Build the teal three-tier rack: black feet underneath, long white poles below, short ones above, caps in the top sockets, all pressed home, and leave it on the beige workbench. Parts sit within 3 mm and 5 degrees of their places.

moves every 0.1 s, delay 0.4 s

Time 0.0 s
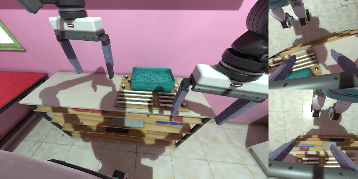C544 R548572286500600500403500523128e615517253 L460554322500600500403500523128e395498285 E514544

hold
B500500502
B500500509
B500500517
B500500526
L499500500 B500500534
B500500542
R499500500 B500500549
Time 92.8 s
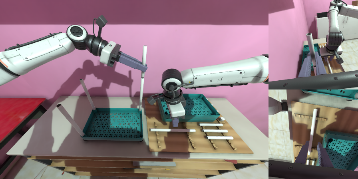C540 R551611310536593499501500600030e592521289 L511548337591543499499500400013e397536287 E500540

hold
hold
R500507500 L500502500
R500514500 L500504500
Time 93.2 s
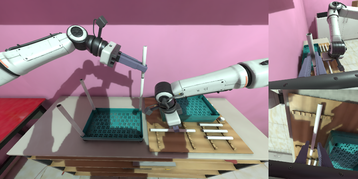C540 R553618308542591499501500600030e590524291 L511548337591543499499500400013e397536287 E500540

R500517500 L500505500
R500517501 L500505500
R500516500 L500505500
R500514500500500500470 L499506501499500501500
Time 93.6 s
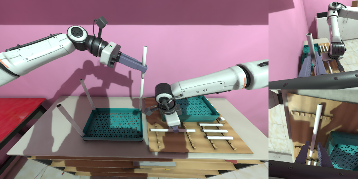C540 R553621308542591499501500600030e589526292 L511549337591542499499500400013e397536287 E500540

R500509500 L499509501
L500512501499501502500
L499516500499501503500
L500518500
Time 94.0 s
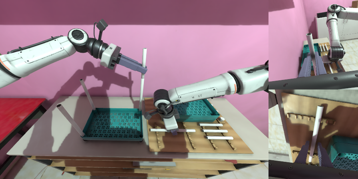C540 R553628308542591499501501600030e588530293 L511550338591542500500500400013e396537287 E500540

L499518500
L499518500498500504500
L499519500
L500520500498501504500
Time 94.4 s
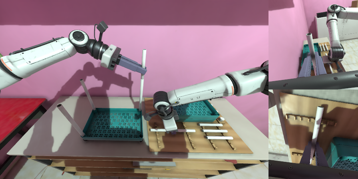C540 R553629308542591499501500600013e588531293 L511551338591542499499500400013e397538287 E500540

L499523500498501505500
R500501501500500500500 L500525499
hold
L499522499
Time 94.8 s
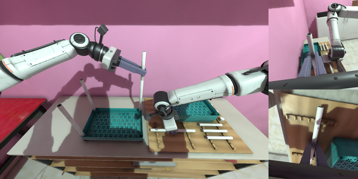C540 R553629309542591499501500600013e588531294 L510553338591542499500500400013e396539288 E500540

hold
hold
hold
hold
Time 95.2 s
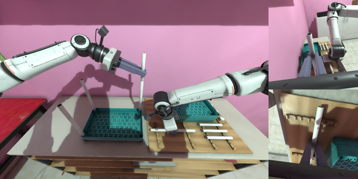C540 R553629309542591500501500600013e588531294 L510554338591542499499500400013e396540288 E500540

hold
R500501502
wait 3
R499487501 L500516500498501504500
R498474501500500502500 L500511500499501503500
R492472499500500508500 L500506500499500501500
R485475497500500514500 L500499499500500500500
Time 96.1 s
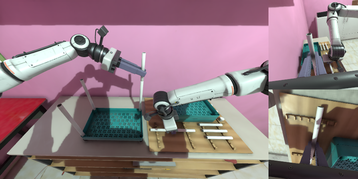C540 R553629309542591499501500600013e588531294 L510554338591542500499500400013e396540288 E500540

R481480497500500517500 L499489496e498489498
R479486496500500518500e525496484 L496478490e494485495
R479488495500500519500 L490481474e480490485
R479487495500500519500 L483491458
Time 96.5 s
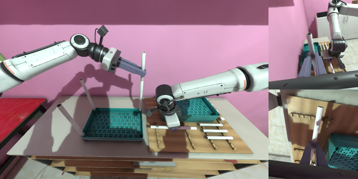C540 R550619308534594500501500600013e595524288 L510554338591542499499500400013e396540287 E500540

R479487495500500519500 L480496451
R479487496500500519500 L480496450499501500500
R479487496500500519500 L481496450
R480486496500500518500 L482497453
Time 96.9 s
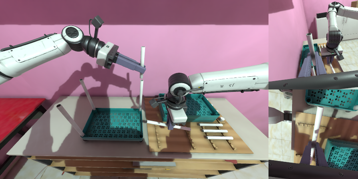C540 R541612306507600500501500600013e606524281 L507547330591542500500500400013e388535280 E500540

R480485496500500518500 L485498462
R479485496500500519500 L489498473e487496479
R480485496500500519500 L495499486e495496490
R480485495500500519500
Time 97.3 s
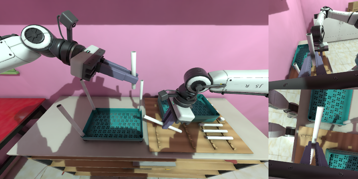C540 R532606304478598501501500600013e616529273 L498545308591542500500500400013e375536266 E500540

R480484496500500519500
R480483496500500519500
R481483496500500519500
R481483495500500519500e508509487
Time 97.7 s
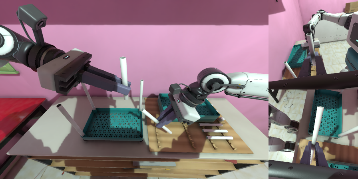C540 R523598302452587501501500600013e622534266 L495544298591542499499500400013e371535261 E500540

R481483495500500519500
R481483496501500519500
R483487496500500518500
R486493496500500516500
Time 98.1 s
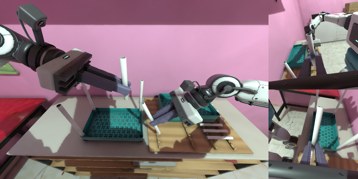C540 R514591300429570501501500600013e627539260 L495544298591542499499499400013e371535261 E500540

R491506498500500510500
R496517499
R499514500
hold
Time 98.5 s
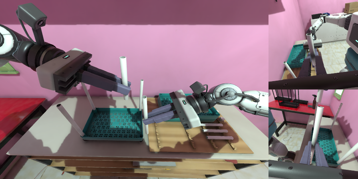C540 R506584298412548501501500600013e628545256 L495544298591542499499499400013e371535261 E500540

hold
hold
hold
hold
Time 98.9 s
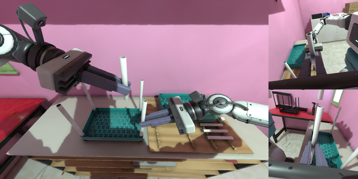C540 R505589298409542501501500600013e628548257 L495544298591542499499499400013e371535261 E500540

R500500499
hold
hold
hold
R500501500
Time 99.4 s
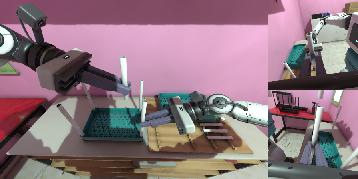C540 R505589298410543501501500600013e628548257 L495544298591542499499499400013e371535261 E500540

R499503500
R499504500
R500504500
R500504500
R500504500
R500504500
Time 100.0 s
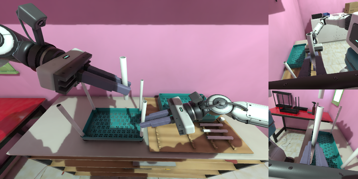C540 R504590298410543501501500600013e628549257 L495544298591542499499499400013e371535261 E500540

R500504499
R500505499500500499500
R500506499499500498500
R501508499
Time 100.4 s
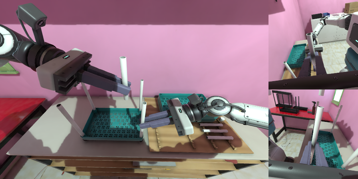C540 R504591298409542501501500600013e628549257 L495544298591542499499499400013e371535261 E500540

R501509499499499498500
hold
hold
R501507499
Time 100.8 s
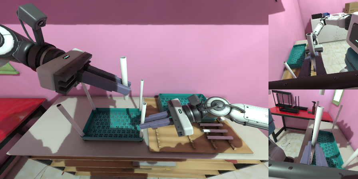C540 R504591298410543501501500600013e628549257 L495544298591542499499499400013e371535261 E500540

R501505499500500499500
R501503499
R500502500500500500500
R500501500
R500500500500500500523 L500500500
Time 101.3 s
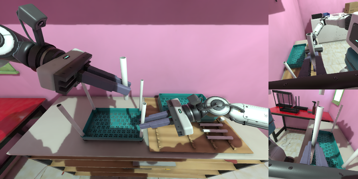C540 R505591298410543501501500600013e628550257 L495544298591542499499499400013e371535261 E500540

hold
hold
hold
hold
hold
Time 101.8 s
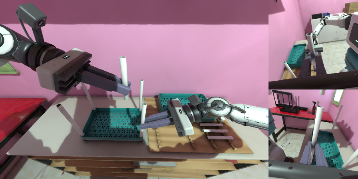C540 R505591297409542501501500600014e628550257 L495544298591542499499499400013e371535261 E500540

R512495500 L511499499
R526490501500500499494 L522498499
R540494506500500496500 L531498499
R547500513500500493500 L533500499
R550505517500500490500 L523507499
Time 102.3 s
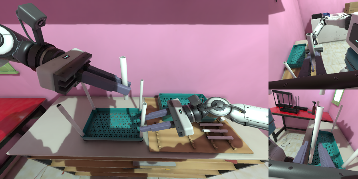C540 R505591297409542501501500600036e629549255 L495544298591542499499499400013e372534262 E500540

R552509519499500488500 L510514500
R552510520499500488500e502492496 L502510500
R551510521500500488500 L500504500
R552511521500500487500
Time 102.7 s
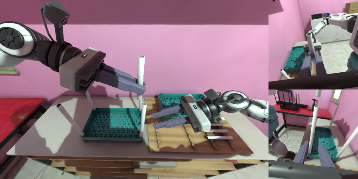C540 R523589301413549501501500600031e633546245 L508544297591542499499499400013e379531271 E500540

R552511521500500487500
R552510521500500488500
R551511520500500488500
R549514519500500488500
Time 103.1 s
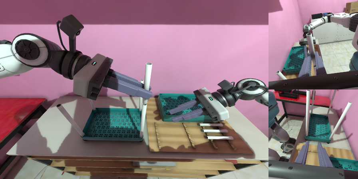C540 R546594310423564501501500600030e633544243 L510548297591542499499499400013e379532271 E500540

R544517517500500489500
R527521511500500493500
R510523505500500496500
R502515502
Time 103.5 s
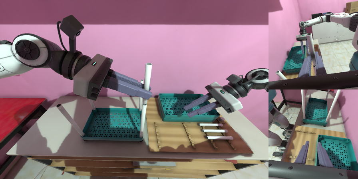C540 R569598319435576501501500600030e632544246 L510548297591542499499499400013e379532271 E500540

Re500498501
R500501500
hold
R500501500
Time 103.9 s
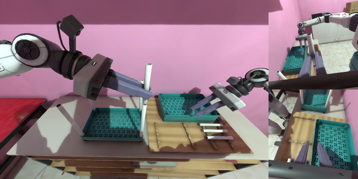C540 R579607323442582500501500600030e631545249 L510548297591542499499499400013e379532271 E500540

R500507500 L500502500
R500513500 L500505500
R500516500 L500505500
R500517500 L500504500
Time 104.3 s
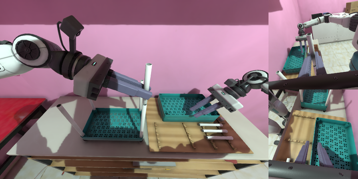C540 R579607323443582501501500600030e632544249 L510548297591542499499499400013e379532271 E500540

R500516500 L500505500500500501500
R500514500500500500470 L500506500
R500508501 L500508499
R500503500 L500511499499501502500
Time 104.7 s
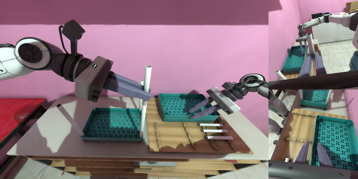C540 R579613323443582501501500600030e631546250 L510549297591542499499499400013e379533271 E500540

L500514499
L500514498499501503500
R500500501 L499516498
L500518498498501504500
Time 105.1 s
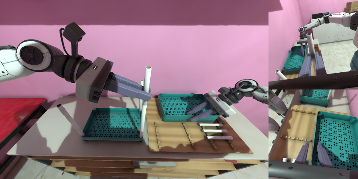C540 R579618323443582501501500600022e631547251 L510550298591541500500500400013e379533271 E500540

L500518498
L500517498498501504500
L499518497
L499520497498501505500
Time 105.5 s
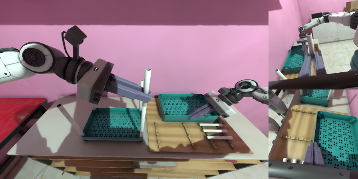C540 R579618323443582501501500600002e631547251 L510552298591542499499500400013e379534272 E500540

L500520497
hold
L499517498
hold
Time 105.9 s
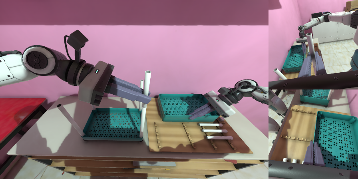C540 R579618323443582501501500600002e631547251 L510554298591542499499500400013e379535272 E500540

hold
hold
R500500502
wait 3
L500513498498501504500
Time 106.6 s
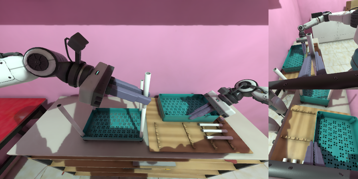C540 R579618323443582501501500600002e631547251 L510554298591542499499500400013e379535272 E500540

L500509499499501503500
L500505499499500502500
L499499500500500500500
L497488501
L491478502e496491494
L474481505500499500500e485497481
L457489508500498500500e479506471
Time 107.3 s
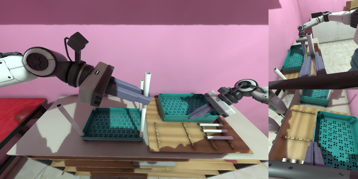C540 R579618323443582501501500600002e631547251 L510553297591542499499500400013e379535271 E500540

L449493509500497500500e477510465
L448494509e479507464
L448495509499498500500e483507466
L448495510499497500500
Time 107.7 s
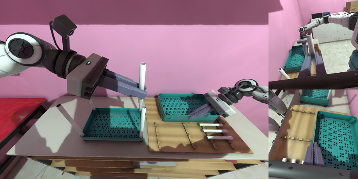C540 R579618323443582501501500600002e631547251 L501546299591542500500500400013e373534263 E500540

L448495509
L448494509500498501500
L448494510500497501500
L448495510500497500500
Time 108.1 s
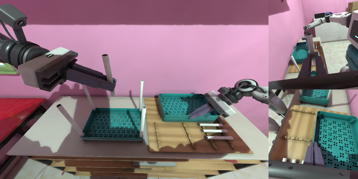C540 R579618323443582501501500600002e631547251 L478543303591542504505500400013e365538248 E500540

L448495510500498500500
L448495510500498501500
L448494510500497501500
L448494510500497500500
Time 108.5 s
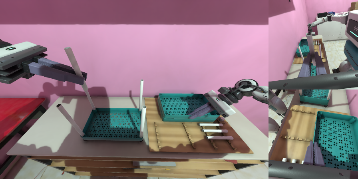C540 R579618323443582501501500600002e631547251 L455540307590542508509500400013e362539238 E500540

L449495510500498500500
L452496510499498501500
L462497508499498501500
L474497505e502496505
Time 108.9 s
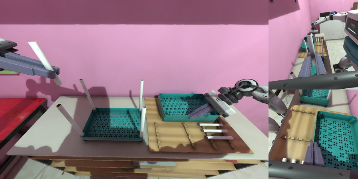C540 R579618323443582501501500600002e631547251 L432538311590542512513500401013e362539235 E500540

L487499503e501497503
L496500502e501499500
L500501501500499500500
hold
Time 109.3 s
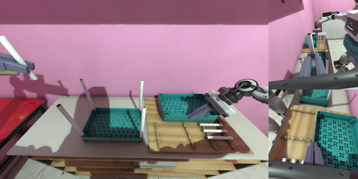C540 R579618323443582501501500600002e631547251 L413536314590542514516499401013e362539238 E500540

L500500500500500500500
hold
R500498500
R500487500
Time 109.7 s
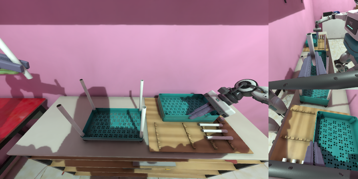C540 R579618323443582501501500600002e631547251 L410536315589542515516499401013e362538238 E500540

R498474501
R492462499
R486454497
R481451496e501487498 Le500501500
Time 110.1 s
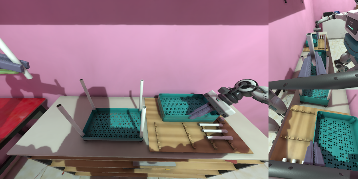C540 R579617323443582500501500600002e631547250 L410536315589542514516499401013e362538238 E500540

R478451495e499487502
R477452494e498487504
R478453495
R478452495500500501500
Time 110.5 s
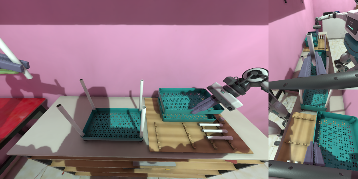C540 R575600323443582501501500600002e631542249 L410536315589542514516499401013e362539238 E500540

R476452494
R474454494
R471457494
R466462492
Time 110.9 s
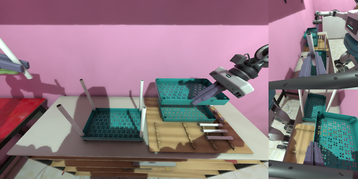C540 R565578320443582501501500600002e630537252 L410536315589542514516499401013e362539238 E500540

R460469490
R455477489e488484515
R451485489e486483516
R449492488
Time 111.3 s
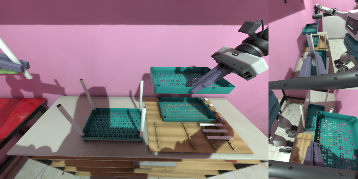C540 R553559317443582501502500600002e626531258 L410536315589542514516499401013e362539238 E500540

R449497488
R449500488
R449500488
R449500488e475486520
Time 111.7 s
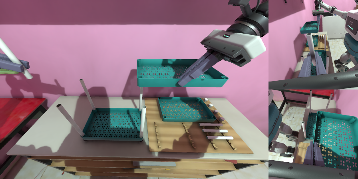C540 R532550312443582500501501600002e620523266 L410536315589542514516499401013e362539238 E500540

R449500488e472484519
R449501487e469484519
R449500487e466485518
R449500488e463485517
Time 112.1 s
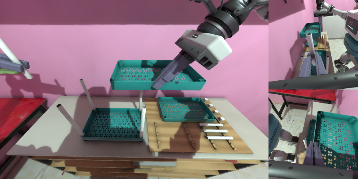C540 R509550306443582500501501600002e610518275 L410536315589542514516499401013e362539238 E500540

R450501489e462486515
R455504490e465488511
R463509491
R478515495
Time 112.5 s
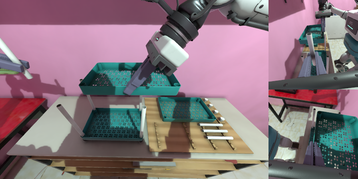C540 R487550301443582500501501600002e594511284 L410536315589542514516499401013e362539238 E500540

R492519499
R500513500
R501504500
hold
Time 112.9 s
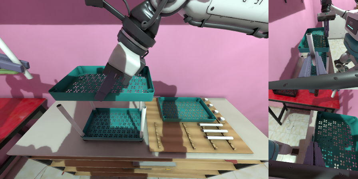C540 R468553296443582500501500600002e581508288 L410536315589542514516499401013e362539238 E500540

hold
R501501501
R501502501
hold
